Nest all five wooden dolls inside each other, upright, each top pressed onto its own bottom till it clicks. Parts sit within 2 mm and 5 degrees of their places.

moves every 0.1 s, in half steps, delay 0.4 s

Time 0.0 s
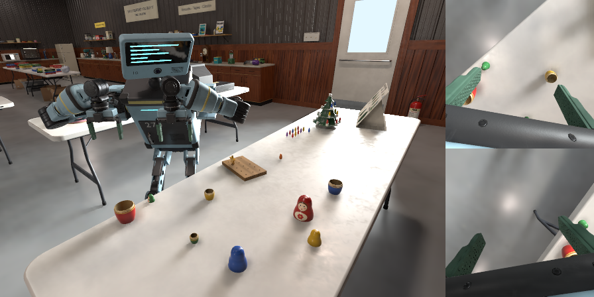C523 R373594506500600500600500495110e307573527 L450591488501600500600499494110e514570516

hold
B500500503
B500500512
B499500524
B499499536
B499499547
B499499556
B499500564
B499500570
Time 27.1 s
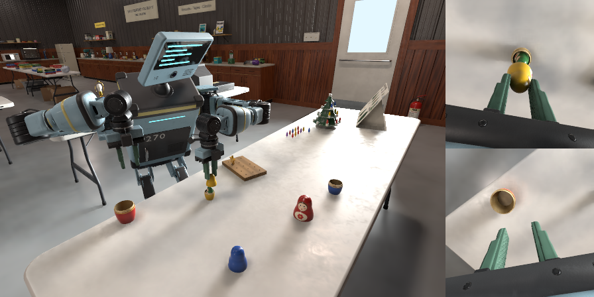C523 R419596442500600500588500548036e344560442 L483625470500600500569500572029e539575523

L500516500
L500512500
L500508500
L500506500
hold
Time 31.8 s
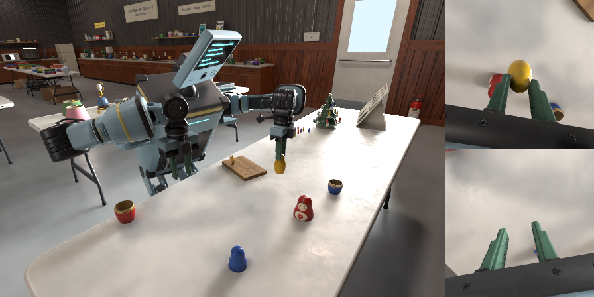C523 R466596423500600500578500562036e392559410 L554602465500600500557500582029e578565537

L598514515501500498500
L595516515
L597518514
L597520514
L595524515
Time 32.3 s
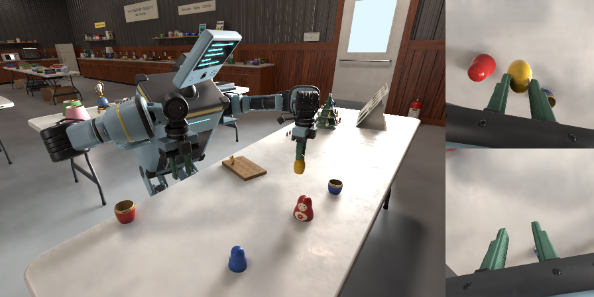C523 R466596423500600500578500562036e392559410 L579605469499600500557500582029e581568544

L589526513
L573526511
L551524508
L532524504
L519522501501500498500
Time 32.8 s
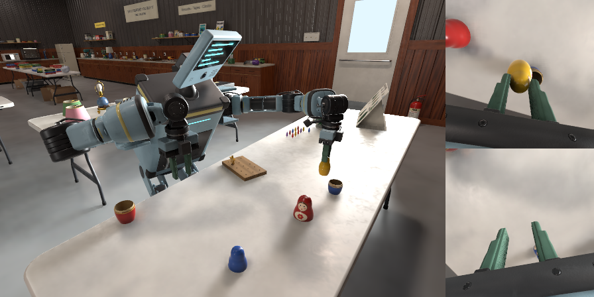C523 R466596423500600500578500562036e392559410 L605611473499600500557500582029e582570544

L507514500
hold
hold
hold
L498512503
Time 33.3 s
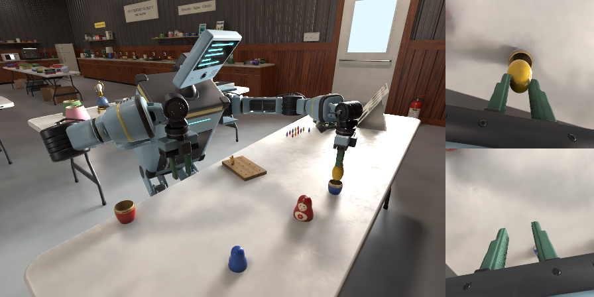C523 R466596423500600500578500562036e392559410 L614617474500600500557500582029e581572543

L496526505
L498540503
L499548502
L500544500
L500534500
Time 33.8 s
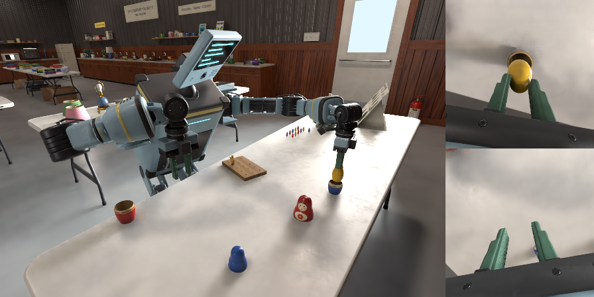C523 R466596423500600500578500562036e392559410 L613620475500600500557500582029e582574544

L500522500
L499516502
L500510500
L500508500
hold
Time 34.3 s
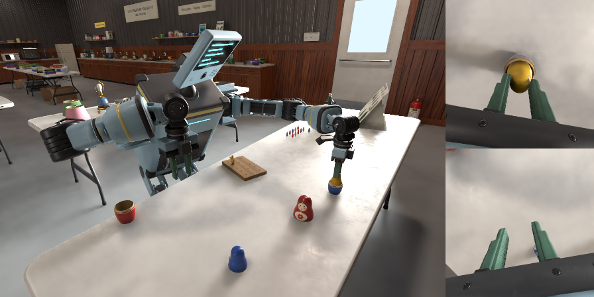C523 R466596423500600500578500562036e392559410 L613630475500600500557500582029e582579545

L500502500
hold
hold
L500502500500500500516
hold
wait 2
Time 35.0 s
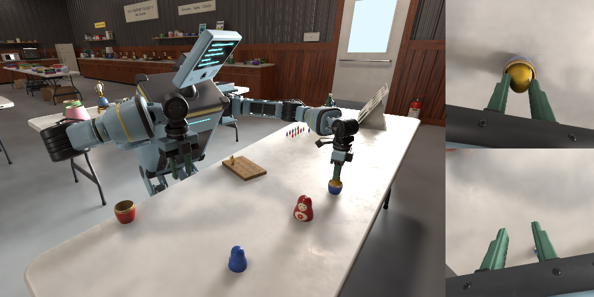C523 R466596423500600500578500562036e392559410 L613631475500600500557500582029e582579545

R508502493 L500488500
R519508481 L500470500
R534516468500500500528 L493454492500500500531e499472494
R550522455 L477444481
R559526446 L457448464
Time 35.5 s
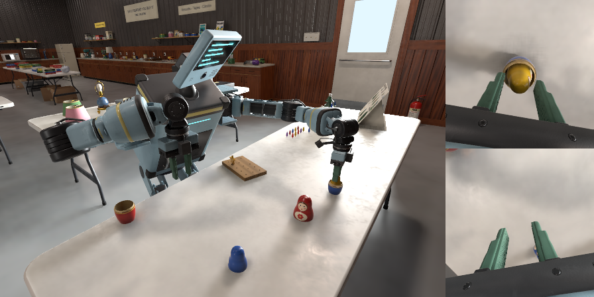C523 R466596423500600500578500562036e392560409 L613632475500600500557500582045e582579545

R564532440 L439462448
R568536438 L428476440
R568538438e563508502 L423484436
R568542438 L423490436
R566544440 L423498436
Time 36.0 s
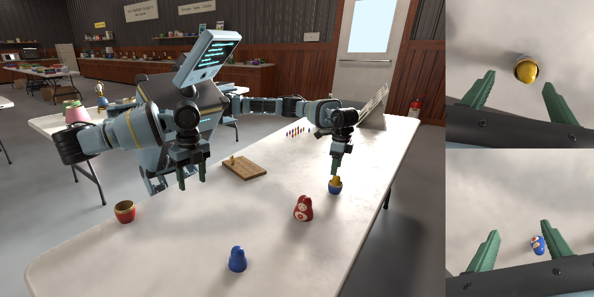C523 R480602410500600500578500562064e404563408 L604618468500600500557500582076e580573540

R562550442 L423504436
R560558445 L421508435
R547558455 L431512442
R532554469 L446516456
R520544483 L464518471
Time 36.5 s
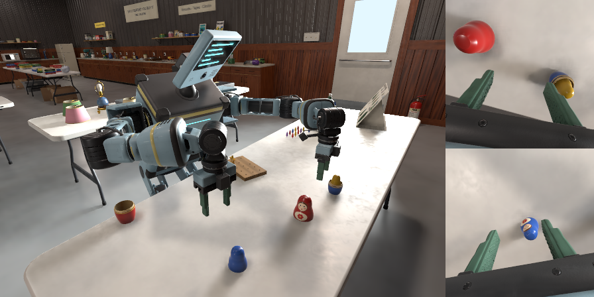C523 R496613395500600501579500562064e423567410 L586616452500600501557499582076e573572525

R511532491 L479520485
R504522495 L489518492
hold
R500502500
hold
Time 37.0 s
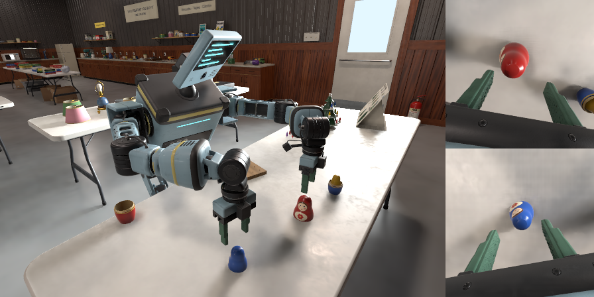C523 R506627386500600500579500562064e434574413 L571620440500600501557499582076e566574516

hold
R503512500 L500516497
R506524499 L498534496
R503534500 L500548497
R501534498 L501548498
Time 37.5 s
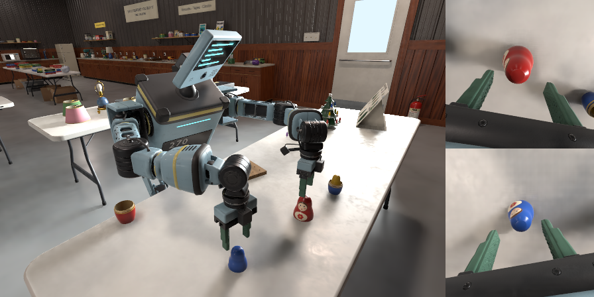C523 R506629386500600500579500562064e434574413 L570622439500600500557499582076e566574515

R501528498 L500540500
R500522500500500500486 L500530500497500500486
R500516500 L500522500
R500510500 L500514500500500500500
R500506500
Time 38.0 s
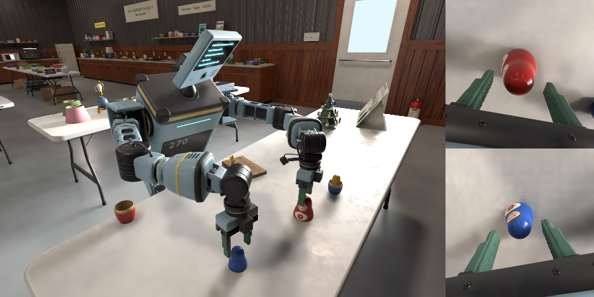C523 R507637386500600500579500562064e435578414 L570633438500600501557499582076e566580515

L499504502
R500500500 L500502500
R500498500500500500460 L500500500500500500460
R500500500500500500460 L500498500500500500460
R500500500500500500460 L500500500500500500460
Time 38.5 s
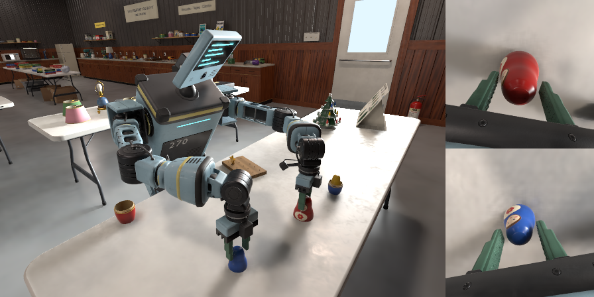C523 R507639386500600500578500562050e435580414 L570636438500600500557500582062e566582515

R500500500500500500490 L500500500500500500490
R500500500500500500490 L500500500500500500490
R500500500500500500490 L500500500500500500490
hold
hold
hold
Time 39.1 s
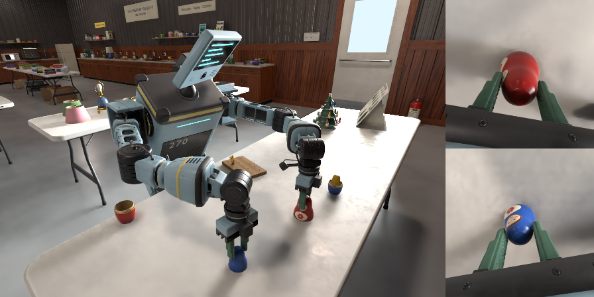C523 R507639386500600500578500562038e435579414 L570636438500600500557500582051e566582515

hold
R500484500 L500480500
R500464500 L500458500
R502442501 L502436504
R502428501 L502424511
R507418500 L506414522
R510414500 L509412529
R512428501 L509428531
R510446500 L508450530
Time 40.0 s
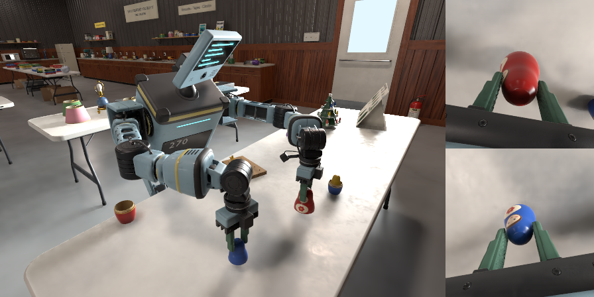C523 R507628386500600500578500562038e435574414 L570624439500600500557500582051e567576516

R508464499 L508470526
R507474500 L506482519
R504486501 L502492511
R503496500
hold
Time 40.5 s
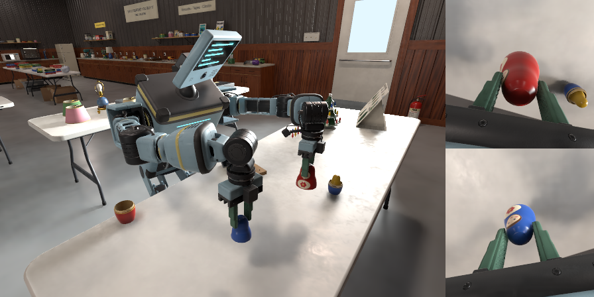C523 R510610386500600500578500562038e440565417 L572606448500600500557500582051e571568523

hold
hold
B500503505
B501508515
B502515526
B503521535
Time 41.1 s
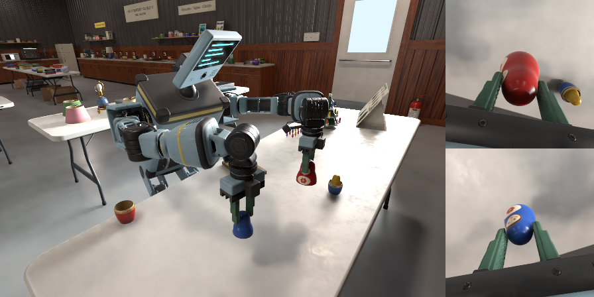C523 R511609386500600500578500562038e441564417 L572606449500600500557500582051e572567524

B503525543
B503529550
B503532556
B504534560
B504535562
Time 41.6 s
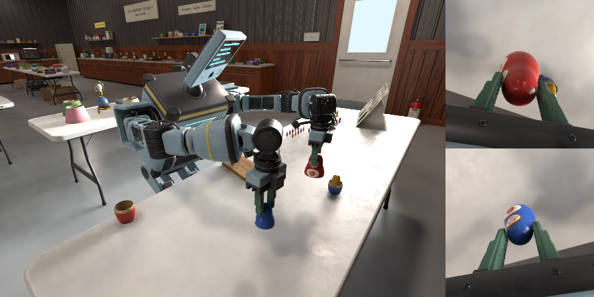C523 R539609401500600500570500571038e462564423 L592606472500600500546500589051e581567543

B504535560
B503534559
B503531554
B503528548
B503524541
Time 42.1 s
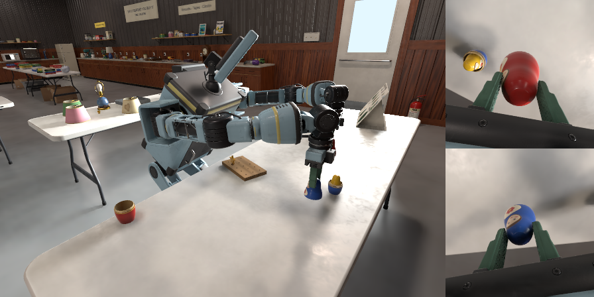C523 R585609439500600500552500585038e504564442 L621606520500600500525500597051e593567586

B502519533
B502513524
B501507513
hold
hold
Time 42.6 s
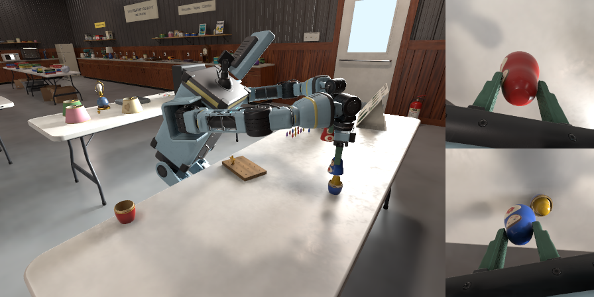C523 R611609471500600500538500593038e533564463 L634606557500600500509500600051e596567620

hold
hold
hold
R508512499
R515524496
